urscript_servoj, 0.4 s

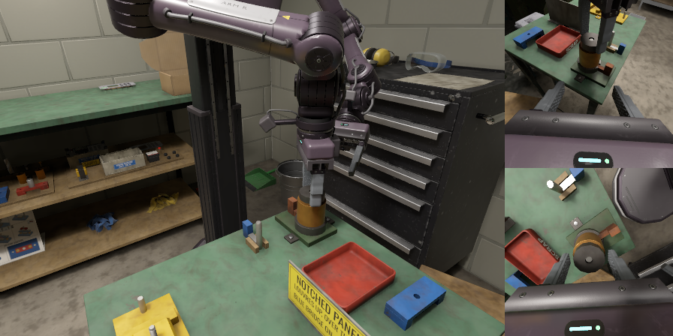R joints 59 23 -82 73 -76 -25 77, 485 -101 880, 0 0 -100, -85 53 0, 63. L joints 7 38 -46 94 -27 -3 -158, 429 21 875, 35 -76 -55, -91 -42 0, 80. Torso joints 872. Base. Camera 860 -488 1197, -75 49 -44, 57 82 -4
servoj([1.0289, 0.4089, -1.4313, 1.2738, -1.3255, -0.4437, 1.3376]) # right
rq_move(109) # right
servoj([0.1259, 0.6687, -0.8089, 1.6359, -0.4763, -0.0453, -2.7578]) # left
rq_move(70) # left
set_torso([0.872])
set_base([0.000, 0.000, 0.0000])

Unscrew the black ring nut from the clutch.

servoj([1.0040, 0.4048, -1.3921, 1.2620, -1.3373, -0.4681, 2.1599]) # right
servoj([0.1261, 0.6681, -0.8092, 1.6347, -0.4761, -0.0446, -2.7583]) # left
set_base([0.000, 0.000, 0.0001])
